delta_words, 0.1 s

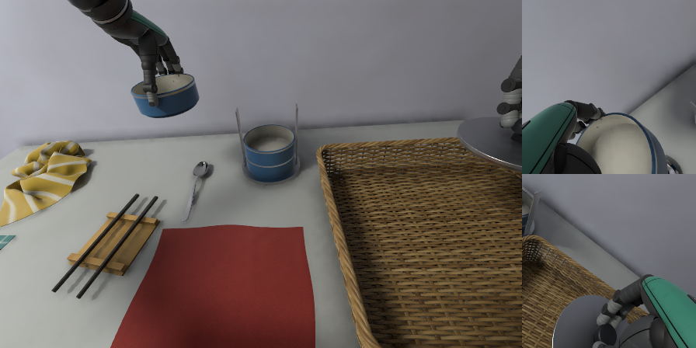R 287 147 234, 1 100 0, 6 0 100, 18, tips 15 28 124, 23 59 125, 6 63 125, -10 43 56, -22 42 51. L -197 144 454, -1 100 0, -6 0 -100, 96, tips 16 19 120, 21 -110 122, 5 -109 125, -13 -106 122, -28 -102 103. Base. Head 20 26. Camera 369, -6 64 76, 100 9 0

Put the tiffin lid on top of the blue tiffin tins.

R right 0 close 15t502519494i498492497m500490496r500499500l500500500 L right 44 up 2 away 6 ccw 1t497485503i498520505m501511502r502507502 B500500500 E500501
